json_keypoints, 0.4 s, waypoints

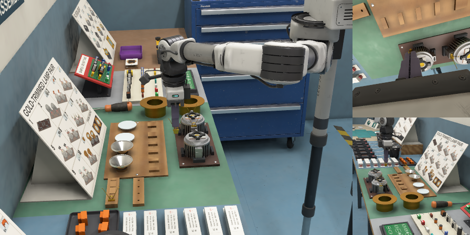R 637 3 128, -1 0 -100, -6 -100 0, 1. Base. Camera 766 1242 741, -10 -90 -43, -99 12 -2
{"arm": {"points": [637.7, 2.1, 248.2, 637.6, 12.9, 128.3, 636.5, -7.8, 128.2]}, "base": [0.0, 0.0, 0.000]}

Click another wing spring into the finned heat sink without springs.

{"arm": {"points": [574.6, -53.9, 235.1, 573.8, -44.1, 115.1, 572.7, -64.0, 115.2]}, "base": [-0.1, 0.0, 0.000]}
